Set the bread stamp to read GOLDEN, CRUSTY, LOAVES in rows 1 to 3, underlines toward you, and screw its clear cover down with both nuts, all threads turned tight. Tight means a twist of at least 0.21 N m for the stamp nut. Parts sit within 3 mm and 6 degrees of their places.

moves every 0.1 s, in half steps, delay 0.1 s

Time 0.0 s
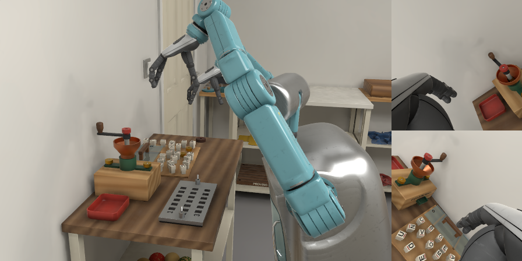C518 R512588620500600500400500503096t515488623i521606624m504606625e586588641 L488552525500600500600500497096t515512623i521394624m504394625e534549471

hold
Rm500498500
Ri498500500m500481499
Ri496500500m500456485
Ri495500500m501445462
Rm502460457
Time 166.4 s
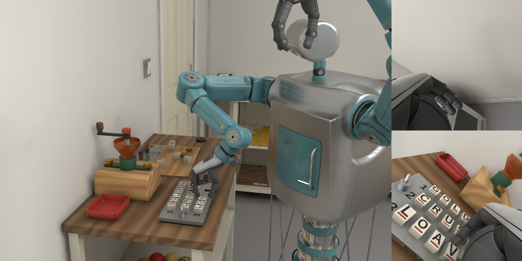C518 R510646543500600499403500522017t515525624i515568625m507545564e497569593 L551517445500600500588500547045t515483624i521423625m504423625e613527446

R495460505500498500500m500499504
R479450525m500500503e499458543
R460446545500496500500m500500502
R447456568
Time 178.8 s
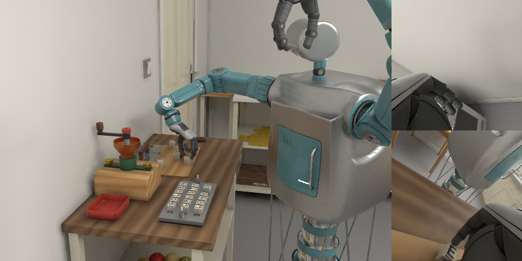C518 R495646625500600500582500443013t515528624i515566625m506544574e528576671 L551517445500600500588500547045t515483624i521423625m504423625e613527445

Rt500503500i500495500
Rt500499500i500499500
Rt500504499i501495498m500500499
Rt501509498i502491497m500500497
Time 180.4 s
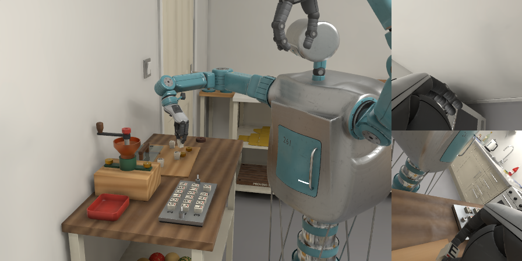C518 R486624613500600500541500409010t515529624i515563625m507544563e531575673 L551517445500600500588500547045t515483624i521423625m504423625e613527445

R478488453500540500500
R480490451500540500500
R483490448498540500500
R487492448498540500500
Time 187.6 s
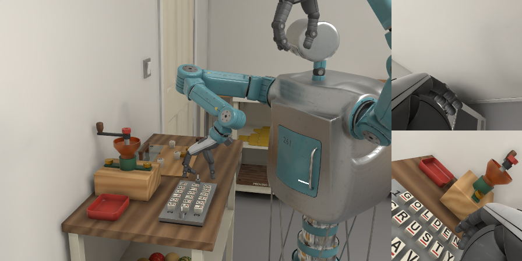C518 R506635554501600499402501521088t515493624i521601626m505590625e496565609 L551517445500600500588500547045t515483624i521423625m504423625e613527445

Ri502503499m501509499
hold
hold
R495480503t500505501i500494501m500492500
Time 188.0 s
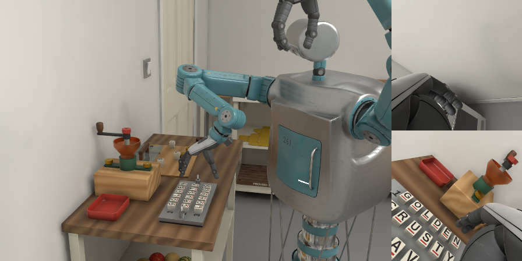C518 R506635554501600499402501521096t515488623i524605625m506606625e496565609 L551517445500600500588500547045t515483624i521423625m504423625e613527445

R485458507500498500500t500510501i500489501m500487500
R466446523t500512501i500489500m500487500
R445444538t500513500i500493499m500488500
R430454555500498502500t500512500i500493499m500488500e521478594
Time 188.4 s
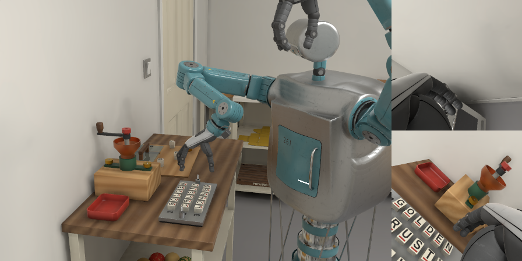C518 R499624558501600499402501520075t515501625i524592626m506590625e498560620 L551517445500600500588500547045t515483624i521423625m504423625e613527445

R422466565t500512500i500489500m500488500
R421476574t500512500i500489500m500488500
R423484579t500511500i500489500m500488500
R426490585502498500500t500510500i500488500m500489500
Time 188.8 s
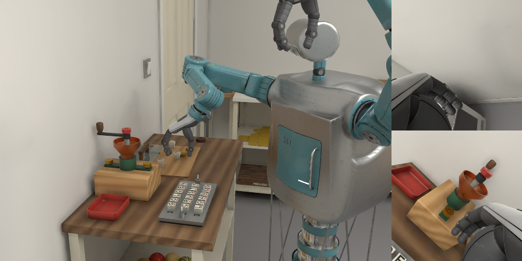C518 R482619573500600499402500519046t515516624i524579626m506575625e504561642 L551517445500600500588500547045t515483624i521423625m504423625e613527445

R428492586t500509500i500489500m500495500e546520584
R431494590500498502500t500503500i500494500m500497500e550520575
R435498591t500503500i500497500
R440502594i500498500
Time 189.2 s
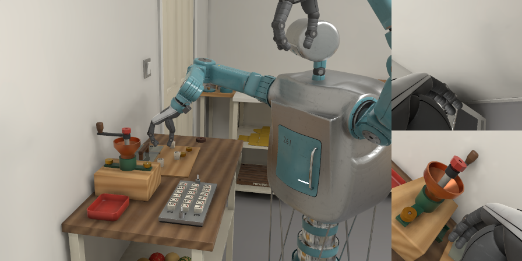C518 R469618590500600499402500518031t515523625i524569626m506569625e514566658 L551517445500600500588500547045t515483624i521423625m504423625e613527445

R442504596t500506499i500496499m500497499
R447506597502498502500t500502500i500499500m500499500
R451510598i500501500
R456516601
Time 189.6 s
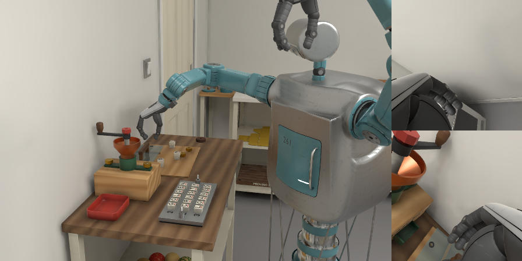C518 R456619613500600500401500517026t515526624i524567625m506567625e524572668 L551517445500600500588500547045t515483624i521423625m504423625e613527445

R462526600500498500500m500501500
R470540590
R479550576
R488552550
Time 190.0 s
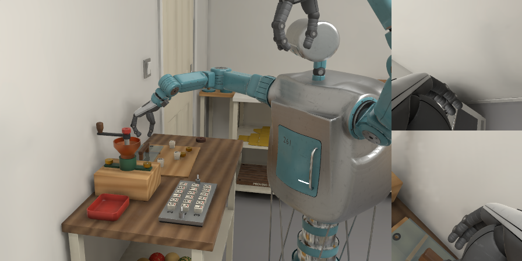C518 R449627632501600500401501515028t515526625i524568625m506568625e532576674 L551517446500600500588500547045t515483624i521423625m504423625e613527445

R495548526
R500528508500498502500
R500510502
hold
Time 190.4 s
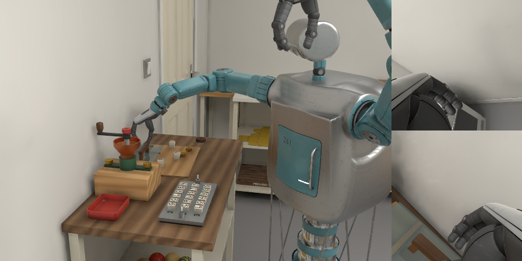C518 R449633635500600500401500515028t515526625i524568625m506568625e533576674 L551517445500600500588500547045t515483624i521423625m504423625e613527445

hold
hold
R504512499500502500500
R506524501
R504530501
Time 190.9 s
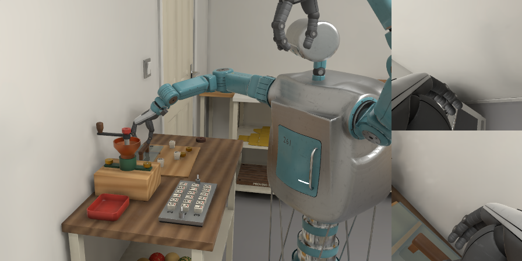C518 R449636635500600500401500515028t515526625i524568625m506568625e533577674 L551517445500600500588500547045t515483624i521423625m504423625e613527445

R500526500t500504500i500497500m500498500
R500520500t500506500i500495500m500496500
R500512500i500495500m500496500
Rt500505500i500495500m500495500
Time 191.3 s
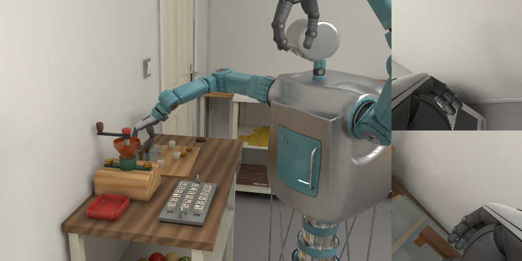C518 R450640636500600500401500515019t515531625i524564625m506565625e532577674 L551517445500600500588500547045t515483624i521423625m504423625e613527445

Rt500505500i500495500m500495500
Rt500500499i500499500m500495500
Rt500505498i500497499m500499499
Rt501515495i499493497m500495497
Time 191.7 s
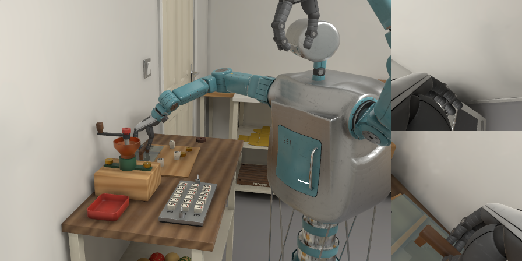C518 R449640636500600500401499515016t515531625i524562626m506561626e532577674 L551517445500600500588500547045t515483624i521423625m504423625e613527445

Rt503524491i498489496m499492495
Rt503525491i498489496m499490496
hold
Ri498488496
R500488500
R500468500m500490495
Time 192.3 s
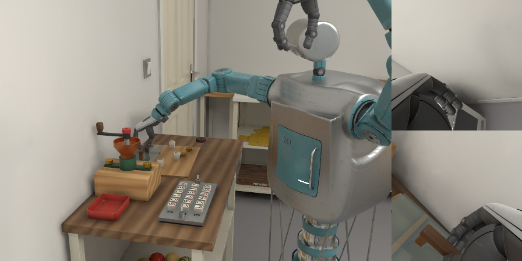C518 R450640636500600500401500515013t515534624i524561625m506562625e532577674 L551517445500600500588500547045t515483624i521423625m504423625e613527445

R502440500
R504414499
R515400493
R532396485e511502504
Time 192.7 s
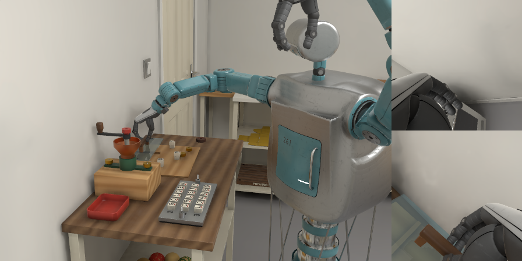C518 R451624635499600500401499515013t515534624i524561625m507562625e534576675 L551517446500600500588500547045t515483624i521423625m504423625e613527445

R550404473e511504504
R563418460e506502501
R570434445500502498500e497494496
R574452432e486488491
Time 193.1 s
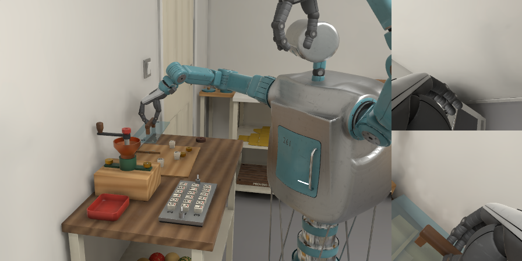C518 R463606627499600500401499516013t515534624i524561625m507562625e536576676 L551517446500600500588500547045t515483624i521423625m504423625e613527446

R573466417
R569476410
R564484405500502498500
R557492400
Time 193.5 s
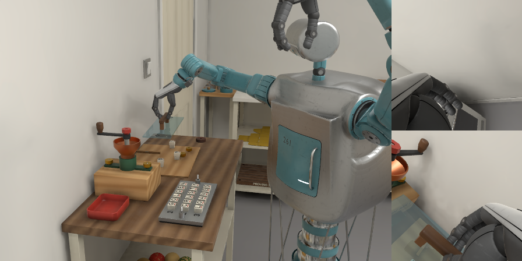C518 R478600609500600500401500517013t515534624i524561625m507562625e528571671 L551517446500600500588500547045t515483624i521423625m504423625e613527445

R552498397500502498500e434442440
R547502394500502500500
R541504393500502500500
R539510392500502498500
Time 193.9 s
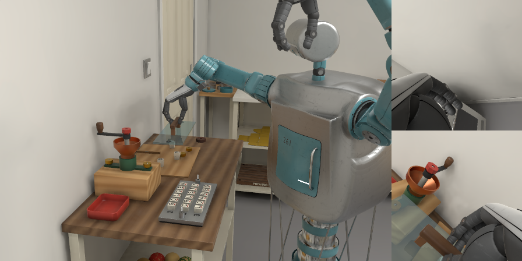C518 R487600590499600500402499518013t515534624i524561625m507562625e514559656 L551517445500600500588500547045t515483624i521423625m504423625e613527445

R533512393
R529516392498502498500e451462382
R527524392e462468375
R525530393500502500500e474466373
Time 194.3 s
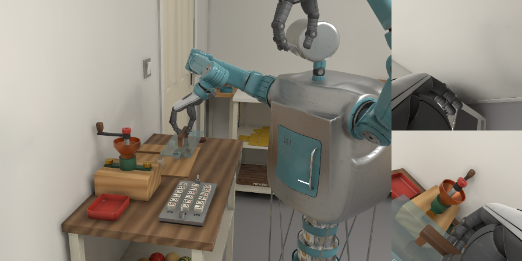C518 R494605564500600500402500520013t515534624i524561625m507562625e503550630 L551517445500600500588500547045t515483624i521423625m504423625e613527446

R520542400500502500500e483482377
R516558409e487504388
R511572426498502500500
R508582451
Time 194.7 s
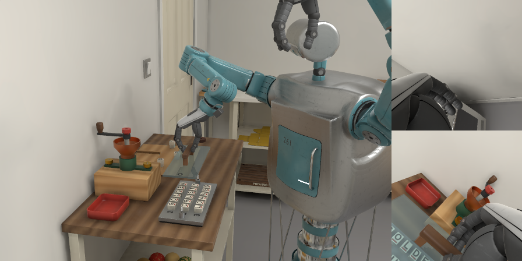C518 R498617545500600501402500522013t515534624i524561625m507562625e499551606 L551517445500600500588500547045t515483624i521423625m504423625e613527446

R505576474
R502562491
R500538498
R500516500
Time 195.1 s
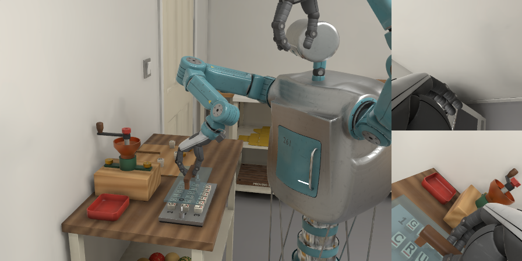C518 R498630542500600500402500522013t515534624i524561625m507562625e498559600 L551517445500600500588500547045t515483624i521423625m504423625e613527446

hold
hold
R502498502500502500500
hold
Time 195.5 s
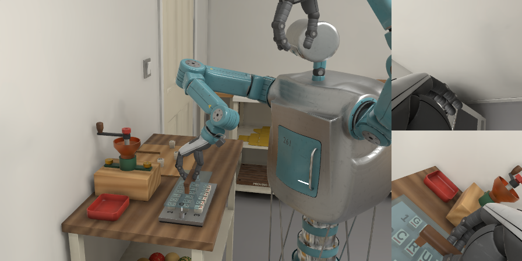C518 R498630542500600500402500522013t515534624i524561625m507562625e498559600 L551517445500600500588500547045t515483624i521423625m504423625e613527446

R502500500
R500504500
R500510500
R500512500
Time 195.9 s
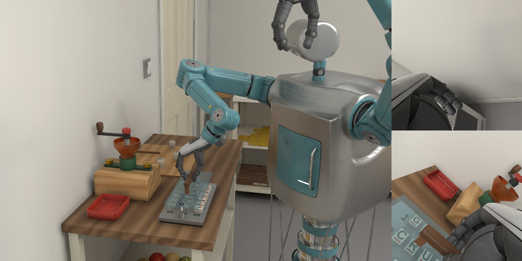C518 R499631542500600500403500523013t515534624i524561625m507562625e497560600 L551517445500600500588500547045t515483624i521423625m504423625e613527446

R500508500
hold
hold
hold
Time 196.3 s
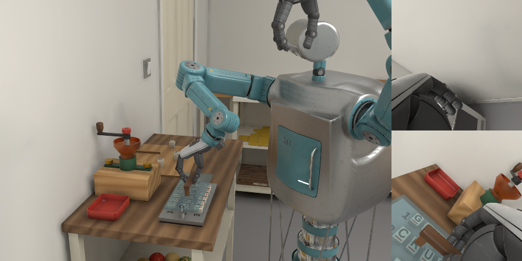C518 R499633542500600500403500522013t515534624i524561625m507562625e497561599 L551517445500600500588500547045t515483624i521423625m504423625e613527446

R500508500
R500516500e501504494
R500516500e501504494
R500512500t503517494i498491497m499492497e500502498
Rt501506498i499497499m500497499
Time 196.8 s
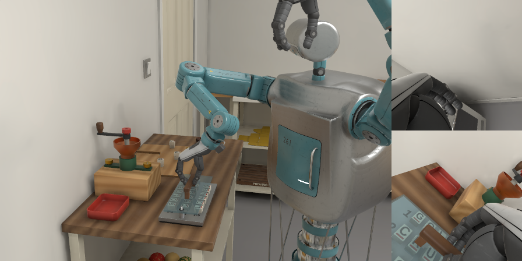C518 R498636542500600500403500522013t515534624i524561625m507562625e497562599 L551517445500600500588500547045t515483624i521423625m504423625e613527445

R500502500498502500500t500499500i500501500m500501500
Rt500499500i500501500
R500500500500500500500t500499500i500502500m500502500
Rt500498500i500503500m500503500
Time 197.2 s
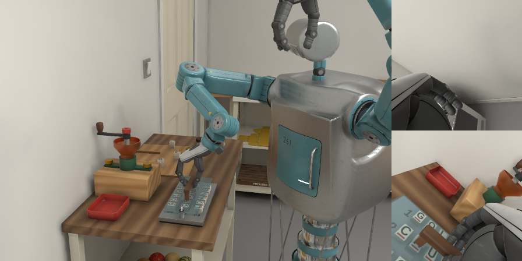C518 R498636542499600499403500523017t515531624i524563625m507563625e497562599 L551517445500600500588500547045t515483624i521423625m504423625e613527445

R500498500t500494500i500506500m500506500
R500492500t500493500
R500484500t500497500i500501500m500501500
R500472502500498500500t500495500i500504500m500504500
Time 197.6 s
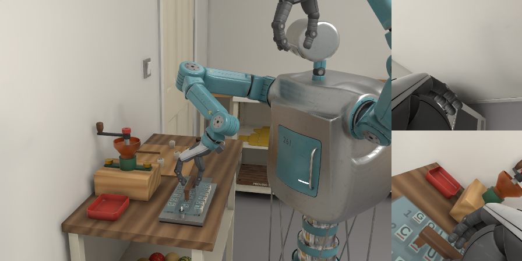C518 R498634542499600499403500523028t515525624i524568625m507568625e497561599 L551517445500600500588500547045t515483624i521423625m504423625e613527445

R497462507500494500500i500504500
R482460530500484500500
R467464558500474500500
R458474582500468500500e512488634
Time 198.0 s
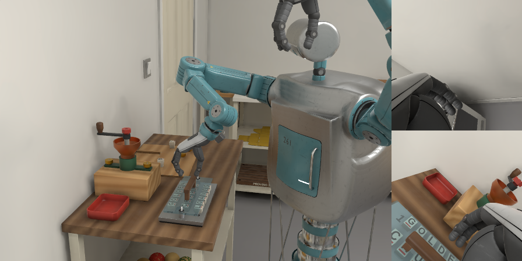C518 R495627548500600499401500512035t515522624i524572625m507572625e498557611 L551517445500600500588500547045t515483624i521423625m504423625e613527445

R461484596500466500500e525496652
R466492603500466500500
R473496604500466500500
R477500607502466500500
